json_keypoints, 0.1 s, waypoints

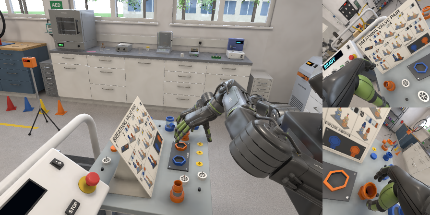R 434 -467 73, 0 0 -100, 94 -35 0, 61, tips 15 8 124, 23 84 125, 6 85 125, -10 40 66, -22 39 60. L 420 -79 260, 0 0 -100, -100 0 0, 96, tips 15 12 123, 21 -106 124, 4 -106 125, -13 -107 122, -28 -104 102. Base. Camera 484 589 692, 8 -90 -43, -99 -10 3
{"right": {"points": [433.1, -467.4, 193.0, 395.6, -453.0, 72.9, 471.6, -481.3, 73.1], "thumb": [15.1, 8.4, 124.5], "index": [23.5, 83.9, 125.2], "middle": [5.9, 85.1, 125.4], "ring": [-10.0, 40.3, 66.4], "little": [-21.5, 39.3, 59.9]}, "left": {"points": [419.9, -79.3, 380.3, 361.6, -79.1, 260.4, 477.6, -79.1, 260.2], "thumb": [15.0, 12.0, 123.1], "index": [21.1, -105.6, 124.2], "middle": [4.0, -106.2, 125.3], "ring": [-12.6, -106.9, 121.5], "little": [-28.2, -104.4, 102.2]}, "base": [0.0, 0.0, 0.000]}

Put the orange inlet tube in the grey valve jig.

{"right": {"points": [435.9, -465.0, 181.4, 399.8, -451.6, 61.2, 473.0, -478.6, 61.5], "thumb": [15.0, 10.6, 124.4], "index": [23.5, 81.9, 125.2], "middle": [5.9, 82.1, 125.4], "ring": [-10.0, 39.9, 66.2], "little": [-21.2, 39.2, 59.4]}, "left": {"points": [419.2, -79.6, 380.5, 361.0, -79.6, 260.6, 477.0, -79.5, 260.4]}}
